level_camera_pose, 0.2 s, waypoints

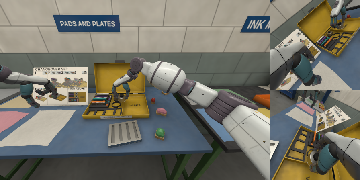R -95 348 539, 0 100 0, -98 0 21, 47, tips 20 24 153, 30 91 155, 5 91 154. L -469 276 395, 0 100 1, -35 1 -94, 39, tips 21 -17 153, 21 -99 155, 8 -54 93. Base. Camera 1302, 0 48 88, 100 0 0
R476587385500600500402500521047t500500500i500500500m500500500 L383569349500600501465501406039t500500500i500500500m500500500 B500500500

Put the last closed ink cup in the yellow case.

R468588388500600501402500521032t501521496i499487497m500493498 L383569349500600501465501406040m500499500
